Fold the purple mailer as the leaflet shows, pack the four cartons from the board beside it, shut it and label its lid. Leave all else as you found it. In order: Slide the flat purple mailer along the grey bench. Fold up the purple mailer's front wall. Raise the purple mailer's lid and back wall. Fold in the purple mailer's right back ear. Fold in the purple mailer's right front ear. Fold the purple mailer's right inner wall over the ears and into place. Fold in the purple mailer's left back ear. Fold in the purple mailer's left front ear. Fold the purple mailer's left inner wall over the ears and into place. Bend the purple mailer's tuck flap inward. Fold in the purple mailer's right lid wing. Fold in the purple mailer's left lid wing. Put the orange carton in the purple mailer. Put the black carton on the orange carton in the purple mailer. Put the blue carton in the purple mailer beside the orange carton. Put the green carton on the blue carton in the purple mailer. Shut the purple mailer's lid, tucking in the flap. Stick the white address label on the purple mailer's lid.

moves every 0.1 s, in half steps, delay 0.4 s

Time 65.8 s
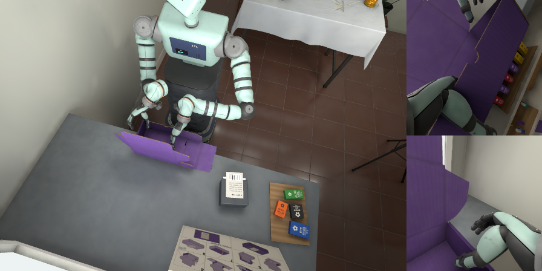C564 R441743374501583444401492486056t514503605i519571605m504572604e441762449 L485767370507598482552512585080t514507603i519417606m503410605e568735396

R527498512526448522500 L581468438528492555500i498493498
R529504515519444522500 L569484408522492551500
R524508515515448518500 L552496402523482547500
R522508515513450516500e454496498 L535508413528468540500
R530508518516436519500e434486494 L521524433527456529500
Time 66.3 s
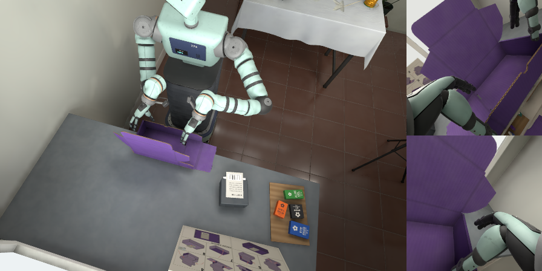C564 R446742377501597478424486437081t513490603i518590604m504590605e442758445 L499746367480598501544508590080t513510603i519414605m503410605e589724400

R535514522517426523500e411474492 L510534450528448523500
R524538515511448515500e411478503 L503538463526446516500
R507562503505478504500 L496536471524450511500
R499574491 L496522483515468506500
R493574485e471512527
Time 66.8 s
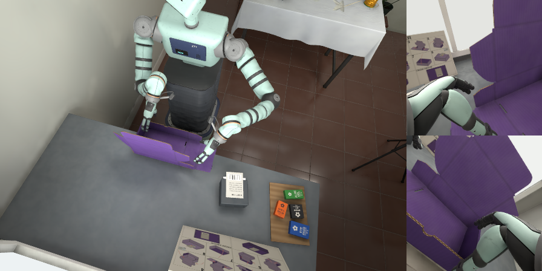C564 R453743380490599489464487408081t512490603i518589604m504590605e432757445 L511745345443581513524502597080t513510603i518411604m503410605e598729407

R492562482e480508520 L499500502
R494548481e479498509
R496538488
R497530497
R499518502
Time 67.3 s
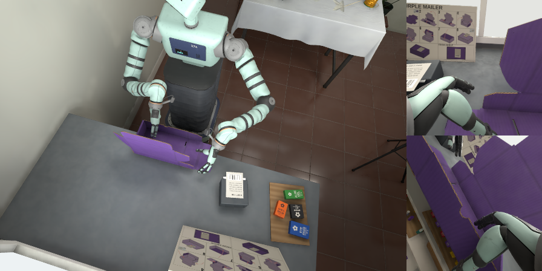C564 R456760380483598492495491400081t512490603i518589604m504590605e416756449 L511753336430572503487483598080t513510603i518411604m503410605e594733407

hold
hold
Rm501498502
Ri501499500m501498502
hold
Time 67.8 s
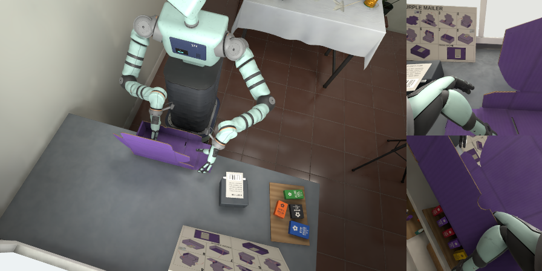C564 R456768378483598490495489401081t512490603i517590604m503591604e413756451 L511752337431572503487484598080t513510603i518411604m503410605e593733407

Ri501499500m501497502 L496500500
hold
Rm502497502
Rm502497503 L498498499
hold
hold
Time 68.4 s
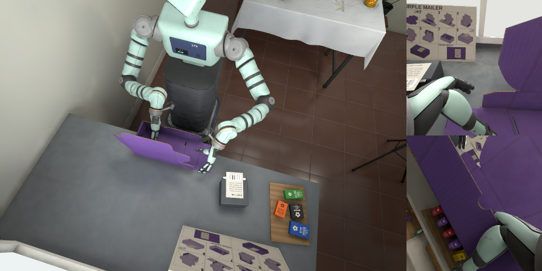C564 R456768377483598489495488401081t512490603i517589604m503591604e413757451 L511753336431572503487484598080t513510603i518411604m503410605e593734407

hold
Ri501501500
L496498499t500496501i500501500m500501500
L470508489501502503500t500489501i500506501m500507500
Ri501500500m502497502 L433522475504506508500t500486501i500512501m500512500
Ri501500500 L421526471503506510500t500494500i500513500m500512500
L433524479501506509500t500495500i500505500m500505500
Rm503496501 L483510523t500497500i500504500m500505500
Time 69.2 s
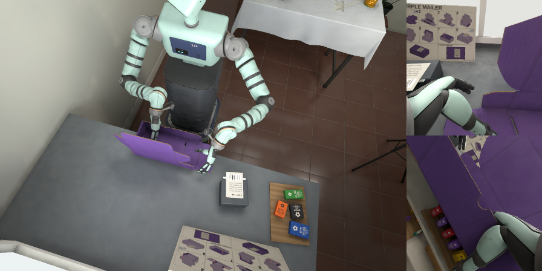C564 R456768377483598488495487401081t512490603i518589604m503590605e413757451 L511753336431572503487484598080t513510603i518411604m503410605e593734406

L541496579t500492500i500503500m500502500
L534492603t500499500i500501500m500501500
L484496599t499500500i500501500m500502500
Rm502496502 L443496573t500502500
L422494543
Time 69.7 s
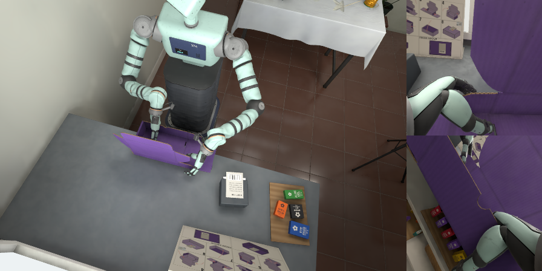C564 R455768377483598488495487401081t512490603i518589604m504590605e413757451 L498758336426567508493481598060t513497604i518424605m503423605e582739403

L421494522i500503500
L431498508i500503500
L437502481i500503500
Ri500500499m502495502 L437502453
L489502472
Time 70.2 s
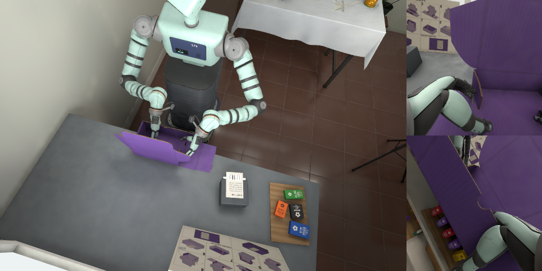C564 R455768377483598488495487401081t512490603i518589604m503590605e413757451 L491757355426567507493481598058t513495604i518424605m503425605e586743408

L566498516i500499501
L607496529i500498500
L609498517502500501500i500498500
Ri500501499 L598498500495516492500
Ri500501499 L587496490484540481500
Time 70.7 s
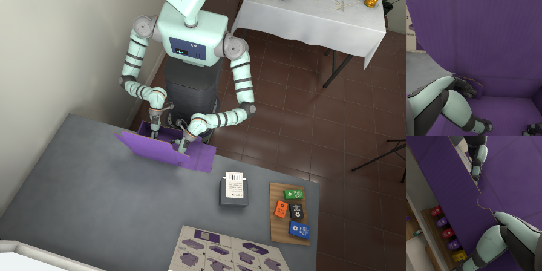C564 R455768377483598488495487401081t512490603i518588604m504590605e413757451 L477758351426567508493481598056t513496604i518428605m503426605e572744403

Ri500501499 L573496487478552475500
Ri500501499m502494502 L559494490476554474500
Ri500502498 L549494495471554474500e523472502
L543496499469554474500e516482504
Ri500502498 L539498515463548473500
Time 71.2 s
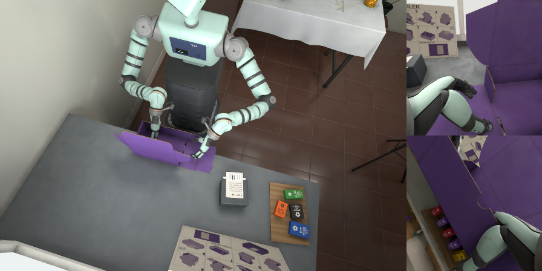C564 R455768377483598488495487401081t512490603i518588604m503590605e413757451 L507758354435574515510489599057t513496604i518426605m503426605e597737411

Ri500503498 L535498537456540475500
L530500545452534474500
Ri501504498 L524500543450530473500
L530506575456536479500
Ri501504497m503493502 L539510619467546492500
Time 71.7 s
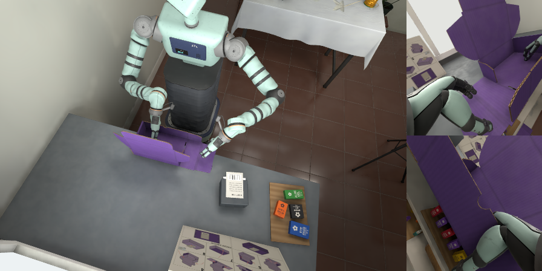C564 R455768377483598488495487401081t512490603i517589604m503590605e413757451 L521757355463592513554509583057t513496604i518426605m503426605e605729414

L518512607483538500500e551474570
Ri501504497 L482512559499520504500e509512522
Ri501504497 L443512528503510503500
Rm503492503 L412510523502506501500
L438504500501506498500
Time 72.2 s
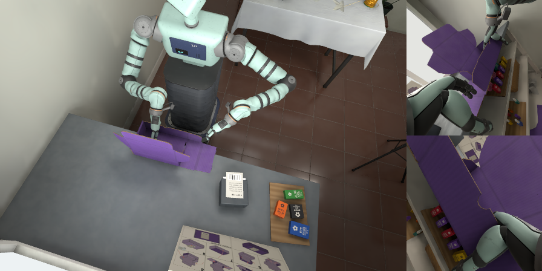C564 R455768377483598488495487401081t512490603i518590604m503591605e413757451 L530759376478596485581527552057t513496604i518426605m503426605e620723430

Ri500504498m503492503 L494496464502508501500
Ri500502498 L511494436502510501500
Ri500499500 L493496421500514500500
L469500422500524500500e446516444
Ri500499500 L453500431500534500500e431524438
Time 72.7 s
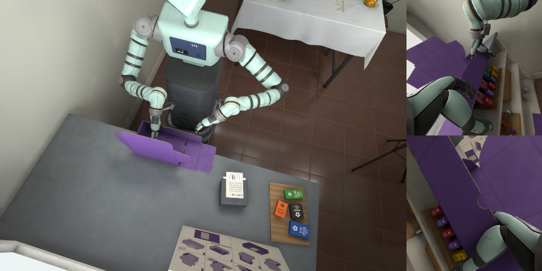C564 R455768377483598488495487401081t512490603i518591603m504590605e413756451 L517762381476596487586527544057t513496604i518426605m503426605e614732426

L432496453500542500500e418522435
L412492480498546499500
Rm502492502 L416492507498538499500
L436496529500524500500
L455500547499514502500
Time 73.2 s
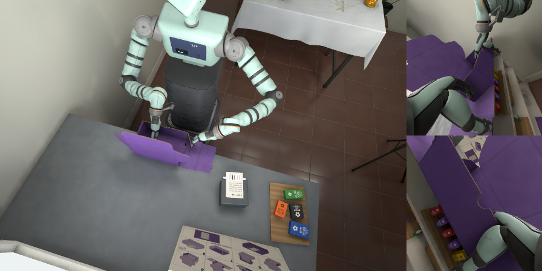C564 R455768377483598488495487401081t512490603i518588604m504590605e413757451 L511762362473596494593527523057t513496604i518426605m504427605e604731414

Ri499502499 L465500559499510502500
L507500515500494500500
L560500448501474498500i501499500
Ri500503499 L594500433500464500500
Rm502492501 L606500456499464502500
